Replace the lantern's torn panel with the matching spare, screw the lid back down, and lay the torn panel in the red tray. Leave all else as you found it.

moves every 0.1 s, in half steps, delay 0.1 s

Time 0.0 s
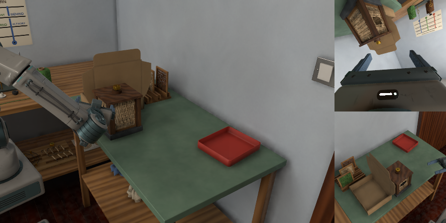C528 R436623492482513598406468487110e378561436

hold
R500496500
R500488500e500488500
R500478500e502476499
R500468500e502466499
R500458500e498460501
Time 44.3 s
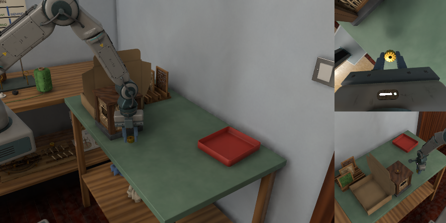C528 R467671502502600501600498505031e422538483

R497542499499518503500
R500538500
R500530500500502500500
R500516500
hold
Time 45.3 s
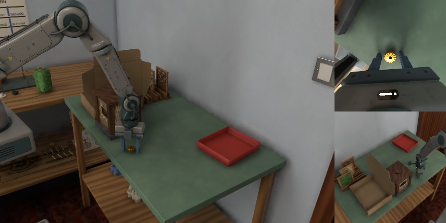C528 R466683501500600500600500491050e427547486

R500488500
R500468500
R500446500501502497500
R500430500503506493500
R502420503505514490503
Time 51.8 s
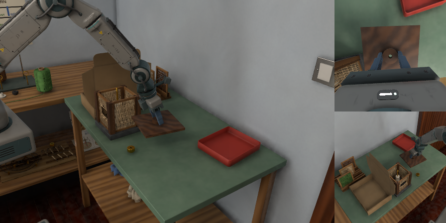C528 R496653509528595515546501411043e417533486

R541594512500506500500
R531588516500506500500
R520570516
R510550512501502497500
R503536505
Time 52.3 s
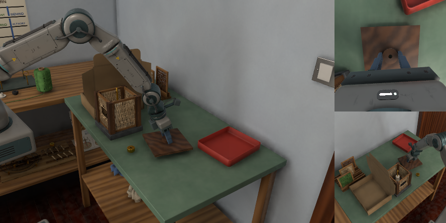C528 R505675512529595513542500409043e430553491

R501528502500502500500
R498514501
hold
hold
R497504499
R497504499501500502521
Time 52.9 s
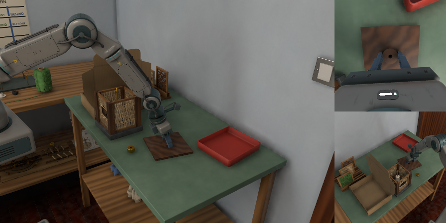C528 R505679513530594513541500409043e431558492

R497502499
hold
hold
R500500500
R500482500
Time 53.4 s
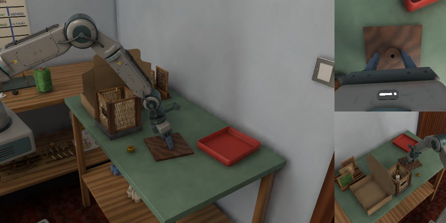C528 R505679513530594514541500409064e431557492

R497458499500498500500
R496436500497492499500
R496428500493484500500
R492430503488476500500
R486434504487468499500
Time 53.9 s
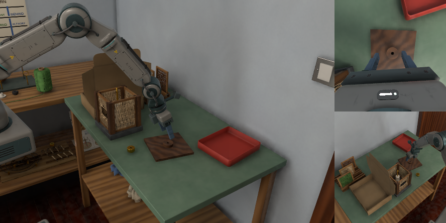C528 R504666513529595513548497412064e427549491

R479434508485466495500
R474436512486464492500
R466440514487464494500
R464444513489464493496
R459448517489464493500
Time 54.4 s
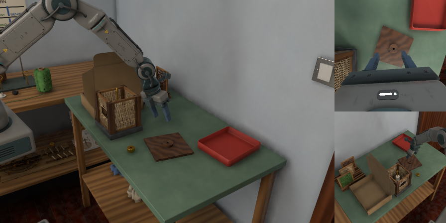C528 R498649515530595510573484433061e418536491

R452452521489464493495
R448456523490464495500
R444462524491464496495
R442466525491464496500
R439470524491462496496
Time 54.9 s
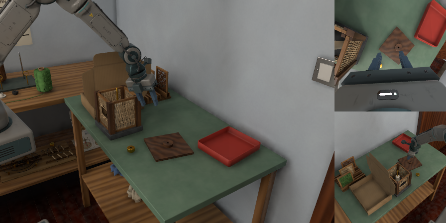C528 R484637521531594512590475463050e406524490

R438474525490462499500
R438478525490464499495
R436482526489464502500
R433484525489464505496
R437488523488464507500
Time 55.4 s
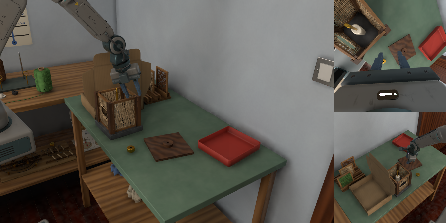C528 R467631528527595513596473499037e396516488

R438490522488466510500
R440492521485468514500
R439494520486468516500
R439496520486468516500
R439498520486468516497
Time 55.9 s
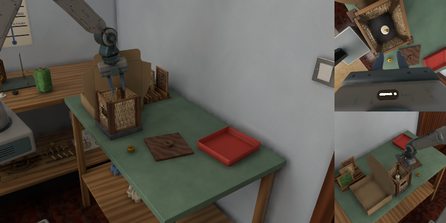C528 R451628534513599508594485532037e391513487

R440498521488468515500
R443500519490470514500
R451500517495478510500
R462502515497486507500
R478502507
